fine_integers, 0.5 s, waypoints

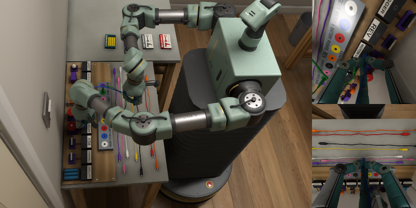R 411 11 149, -5 1 -100, 50 87 -2, 1, tips 0 -11 147, 6 5 146, -4 4 145. L 624 70 79, 3 -1 -100, 49 87 1, 0, tips 0 12 147, 4 -4 145, -5 -5 146. Base. Camera 534 718 1297, -16 -51 -85, -99 10 12
41061,1105,14944,-8016,-29857,33,67,0,-1127,14709,559,504,14566,-433,445,14533,62375,7039,7851,7877,30095,21,45,0,1189,14669,412,-389,14520,-505,-501,14585,0,0,0

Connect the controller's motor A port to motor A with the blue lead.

41027,1093,14963,-8014,-29858,42,0,0,306,13923,-788,-449,13614,863,-561,13538,62282,7027,6222,7871,30087,28,0,0,-189,13905,-932,511,13546,887,521,13573,7,9,2
